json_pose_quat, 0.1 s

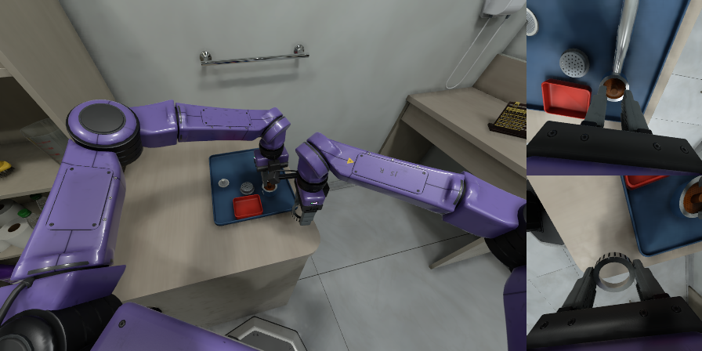R 449 -2 85, 0 0 -100, 93 36 0, 59. L 549 119 68, -1 0 -100, 49 -87 0, 26. Base. Head 16 48. Camera 126 22 565, 65 19 -74, 27 -96 0
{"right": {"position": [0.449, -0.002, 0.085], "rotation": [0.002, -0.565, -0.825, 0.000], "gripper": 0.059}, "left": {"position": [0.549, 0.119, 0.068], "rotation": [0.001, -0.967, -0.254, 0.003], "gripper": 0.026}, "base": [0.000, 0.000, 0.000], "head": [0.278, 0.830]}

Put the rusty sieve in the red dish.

{"right": {"gripper": 0.050}, "left": {"position": [0.550, 0.119, 0.051], "rotation": [0.001, -0.967, -0.253, 0.003]}, "head": [0.276, 0.830]}
